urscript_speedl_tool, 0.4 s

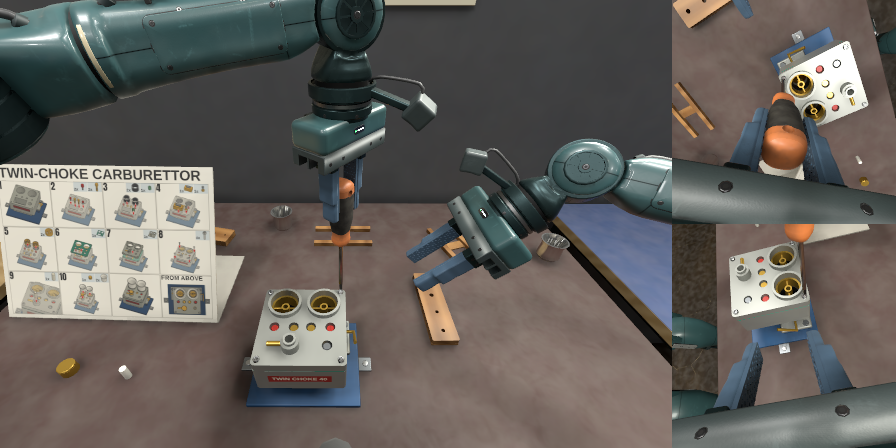R 117 300 299, -72 70 0, 0 -1 100, 43. L 7 221 334, 0 100 0, -65 0 -76, 31. Base. Head 0 37. Camera 519, 0 60 80, 100 0 0

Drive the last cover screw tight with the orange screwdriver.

speedl(in_tool([0.000, 0.000, 0.000, 0.00, 0.00, 0.00]), a=5) # right
rq_move(155) # right
speedl(in_tool([0.002, -0.003, 0.001, -0.01, -0.01, -2.25]), a=5) # left
rq_move(255) # left
set_base([0.000, 0.000, 0.000])
set_head([0.00, 0.00])
